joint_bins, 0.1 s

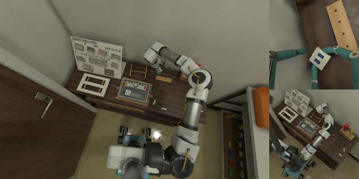R joints 118 17 -127 69 -89 77 107, 733 -177 49, 24 -41 -88, -46 75 -48, 47, tips 0 -27 200, 27 16 200, -26 16 200. Torso joints 233. Base. Camera 168 0 949, 36 4 -93, 9 -100 0

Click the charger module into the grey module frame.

133 135 134 136 134 129 98 46 128 128 128 128 128 128 129 127 128 128 128 128 128
